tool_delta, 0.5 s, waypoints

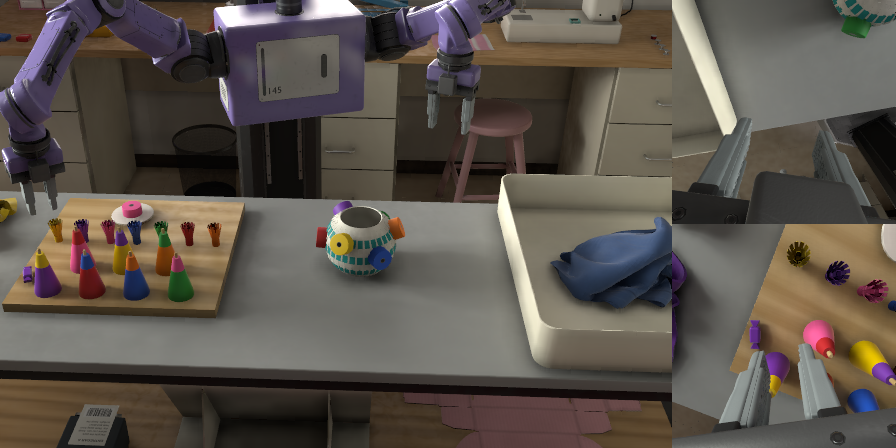R -551 770 1293, -8 99 9, 85 2 53, 28. L 230 684 1469, 0 100 0, -91 0 42, 58. Base. Camera 940, 0 53 85, 100 0 0

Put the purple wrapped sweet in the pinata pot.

R493443565496486525500 L500500500500500500500 B500500500
